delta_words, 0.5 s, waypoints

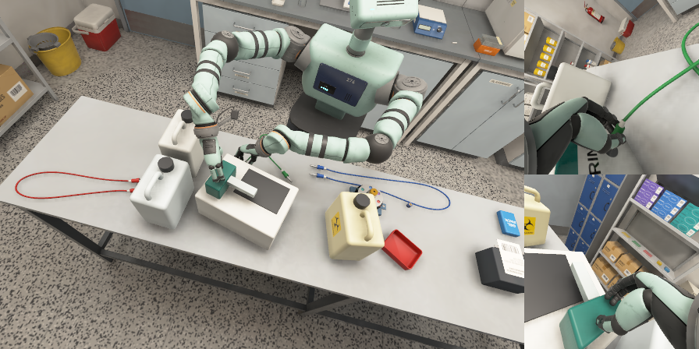R -50 651 405, 20 98 -2, 4 -3 -100, 25, tips 12 21 104, 20 59 105, 6 58 105. L 22 796 531, -15 96 -25, 87 0 -49, 9, tips 16 -30 105, 20 -52 106, 6 -52 105. Base. Camera 853, 9 85 52, 99 -11 0

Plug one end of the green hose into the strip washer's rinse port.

R left 1 down 20 near 1 tipaway 1 open 15t506490501i500501500m499509504 L left 1 down 4 near 6 tipaway 0 close 9t498481492i498513496m499509496 B500500500
